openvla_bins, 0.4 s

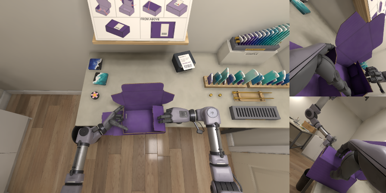R 107 136 730, -65 28 70, -76 -23 -61, 52, tips 15 14 124, 23 79 125, 5 82 125, -11 40 66, -27 38 60. L -100 123 761, 100 2 3, 0 84 -54, 96, tips 16 19 120, 29 -131 110, 5 -139 114, -11 -40 66, -27 -37 59. Base. Head 0 69. Camera 1661, 0 -36 -93

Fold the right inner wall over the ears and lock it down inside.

123 133 141 128 161 115 140 128 128 128 128 128 128 128 127 128 128 128 128 128 128 128 128 128 128 128 128 128 255 128 128 128 128 128 128 128 128 128 128 128 128 128 128 128 128 128 128 128 128
